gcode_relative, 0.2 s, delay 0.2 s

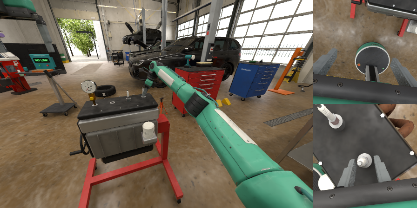R 848 -172 42, 19 39 -90, 89 -46 -1, 37. L 614 236 336, 0 0 -100, 0 -100 0, 110. Camera 142 -29 336, 84 -28 -47, -32 -95 0

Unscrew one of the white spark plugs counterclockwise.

T1 G91 G1 X-2.0 Y2.3 Z1.2 A-0.2 B0.1 C-21.7 S36.5
T2 G91 G1 X-0.5 Y-0.2 Z0.3
